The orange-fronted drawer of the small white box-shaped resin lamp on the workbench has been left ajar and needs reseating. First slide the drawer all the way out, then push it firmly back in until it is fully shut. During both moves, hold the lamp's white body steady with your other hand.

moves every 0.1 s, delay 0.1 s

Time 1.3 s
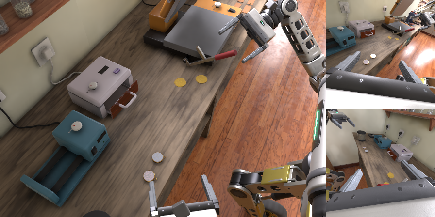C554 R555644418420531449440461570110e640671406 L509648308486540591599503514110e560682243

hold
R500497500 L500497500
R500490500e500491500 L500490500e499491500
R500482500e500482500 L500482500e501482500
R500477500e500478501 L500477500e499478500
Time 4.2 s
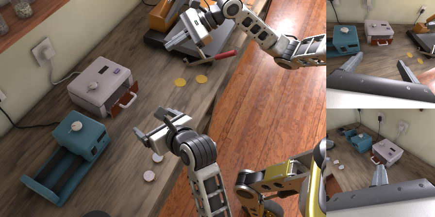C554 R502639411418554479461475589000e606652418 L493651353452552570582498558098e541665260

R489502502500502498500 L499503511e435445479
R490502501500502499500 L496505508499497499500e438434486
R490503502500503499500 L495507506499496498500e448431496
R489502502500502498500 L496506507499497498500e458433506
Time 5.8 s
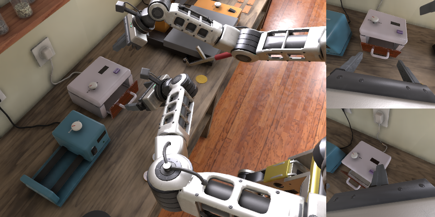C554 R459650425429571501483482597000e564634409 L478669388434564539551500586098e506620296

hold
R498505500 L499505501
R495511501 L496510503e502498505
R491518501 L492516506e503495508
R488522502 L488520507e505497511
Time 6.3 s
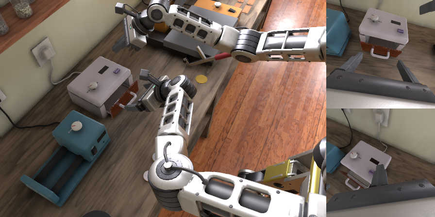C554 R458653425429571501483482597000e564635408 L477671389434564539551500586098e507620297

R487524501 L487521507e507500513
R489523501 L488518507e508503512
R492521501 L490514507
R494518501 L491510506
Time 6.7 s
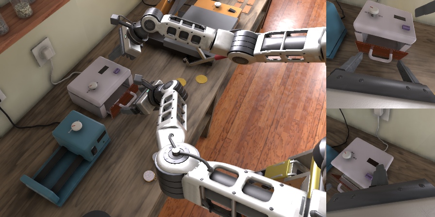C554 R453663425429571501483482597000e560633405 L472680392434564539551500586098e510619303

R497517500 L493506504
R499516500 L496504503
R500519500
R500522500
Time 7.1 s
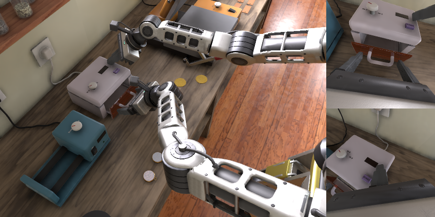C554 R451667425428569501484481597000e559632403 L469683394434564540551500586098e512621306

L498503501500500499460
L498503501500500499460
L498502501500500500460
L498502501500500500460
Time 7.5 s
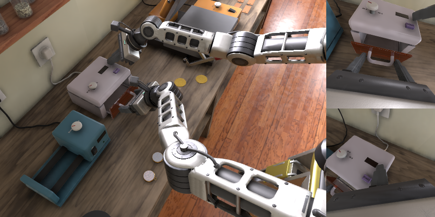C554 R451667425427568501484481597000e559633403 L469683394434564540551500586072e512622306

L498502501499500500490
L498502501499500500490
L498502501499500500490
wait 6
L497503502
L496504502
hold
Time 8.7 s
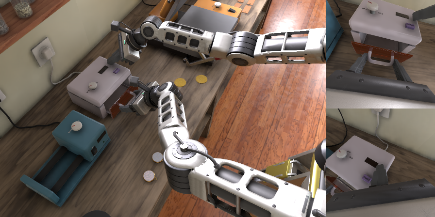C554 R451667425427568501484481597000e559633403 L469683394434564540551500586072e512622306

hold
hold
L502504499
L507503495
L516503490e492493491
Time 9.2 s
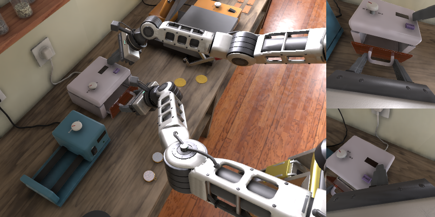C554 R451667425427568501484481597000e559633403 L469683394434564540551500586072e512622306

L522503486e490490489
L525504484e490492487
L524504485499501499500
L519504488
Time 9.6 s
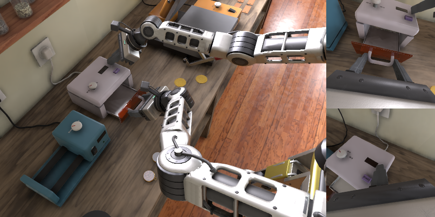C554 R451667425427568501484481597000e559633403 L478683388434563540551500586072e508619301

L514504491
L508504495
L504504497
hold
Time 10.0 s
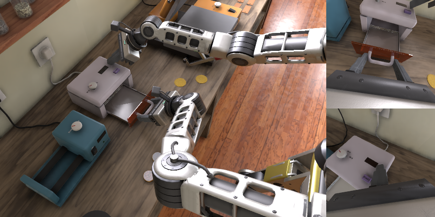C554 R451667425427568501484481597000e559633403 L485683384434563540551500586072e507619298

hold
hold
L496504502
L491504505
L483504510
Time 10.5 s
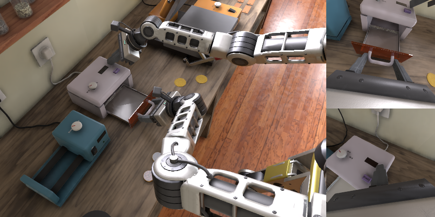C554 R451667425427568501484481597000e559633403 L486683384434564540551500586072e507619298

R500523500500501496500 L477504514
L474504516
L472504517
L472504517
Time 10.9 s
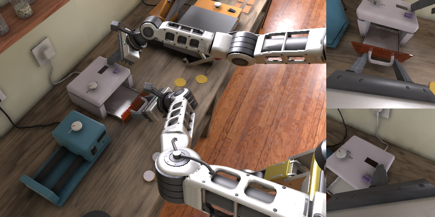C554 R451667426427568502484481597000e559633403 L478683388434564540551500586072e509619301

L473504516
L476504515
L479504512
L483504510
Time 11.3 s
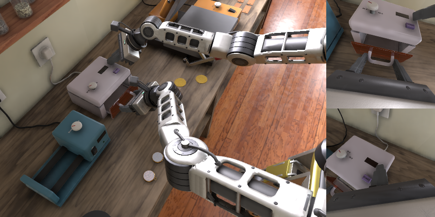C554 R451667426427568501484481597000e559633403 L468683395434564539551500586072e513620307

L487504508
L490504505
L493504504
L494504503
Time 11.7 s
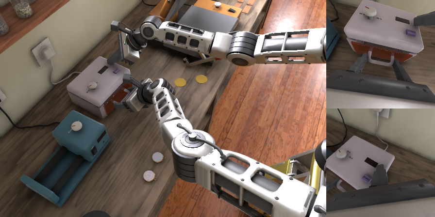C554 R451667426427568501484481597000e559633403 L463683397434564540551500586072e516621311

hold
hold
L496504502500500500528
hold
hold
